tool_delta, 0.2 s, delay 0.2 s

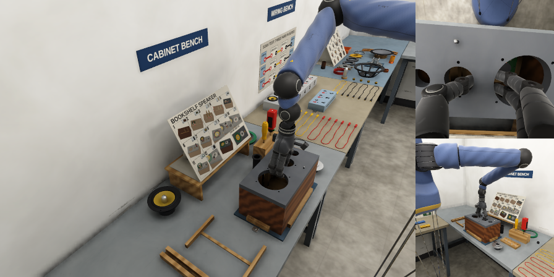R 257 715 816, -2 100 0, -62 -1 -79, 35, tips 0 -30 175, 15 27 177, -15 28 177. Base. Camera 890, -3 56 83, 100 6 0

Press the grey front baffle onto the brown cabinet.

R500499505500500500485t500530488i500476492m500476492 B500500500
